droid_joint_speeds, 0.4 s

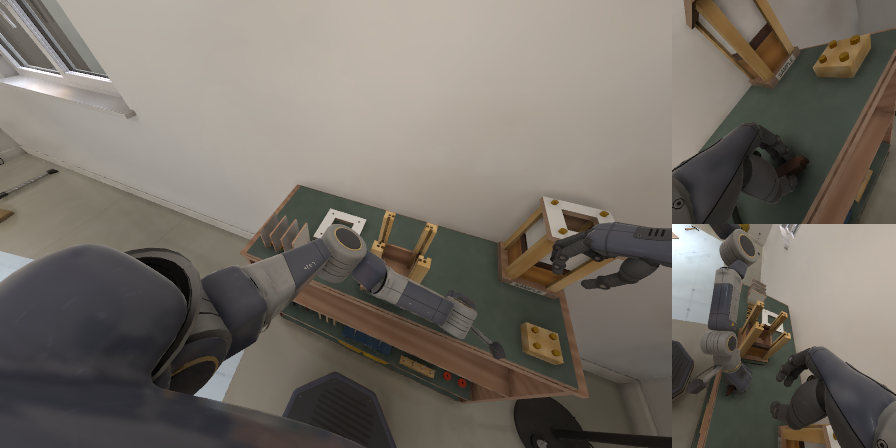R joints 75 102 -85 91 129 -69 -50, 458 -284 384, 0 0 -100, 44 90 -1, 28, tips 14 25 125, 24 68 125, 6 69 125, -10 40 66, -21 39 59. L joints -22 60 -100 51 30 -48 78, 458 -204 35, 0 0 -100, -90 43 0, 15, tips 15 -29 124, 23 -59 125, 6 -59 125, -10 -41 66, -22 -39 60. Torso joints 675. Base. Camera 104 29 753, 59 27 -76, 41 -91 0

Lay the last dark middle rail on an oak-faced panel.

[0.00, 0.00, 0.00, 0.00, 0.00, 0.00, 0.00, 0.71, 0.000, 0.000, 0.000, 0.000, 0.000, 0.000, 0.000, 0.000, 0.000, 0.000, 0.000, 0.000, 0.000, 0.000, 0.000, 0.09, 0.10, 0.01, 0.19, 0.06, -0.14, -0.03, 1.00, 0.003, -0.036, -0.010, -0.002, 0.007, -0.004, -0.001, 0.014, -0.006, 0.000, 0.000, -0.006, 0.002, -0.002, -0.005, -0.002, 0.000, 0.000, 0.000]
